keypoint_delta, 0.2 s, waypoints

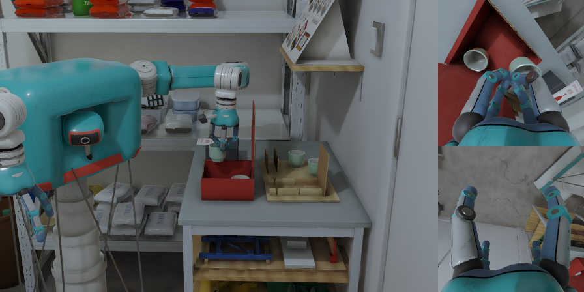R -379 435 850, 0 100 0, 58 0 81, 126, tips 0 -73 123, 72 0 123, 0 72 123, -72 0 123. L 11 478 1448, -6 99 8, -100 -7 6, 0, tips 0 6 121, 8 0 122, 0 -8 123, -6 0 123. Base. Camera 608, 0 31 95, 100 0 0

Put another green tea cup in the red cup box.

R500500500 L498501495506500499497500499t500477480i466500467m500536466r534500466 B500500500
